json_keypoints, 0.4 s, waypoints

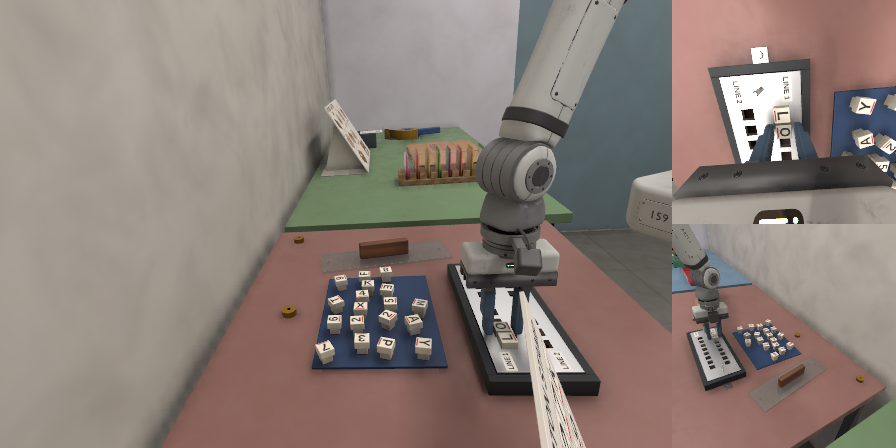R 552 21 42, 0 0 -100, 91 -40 0, 28. Base. Camera 894 394 397, -27 -89 -37, -94 32 -9
{"arm": {"points": [552.6, 21.0, 161.5, 530.3, 30.3, 41.5, 574.4, 10.8, 41.5]}, "base": [0.0, 0.0, 0.000]}

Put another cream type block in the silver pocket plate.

{"arm": {"points": [552.9, 20.6, 171.7, 530.5, 29.9, 51.7, 574.7, 10.3, 51.7]}, "base": [-0.1, 0.0, 0.000]}
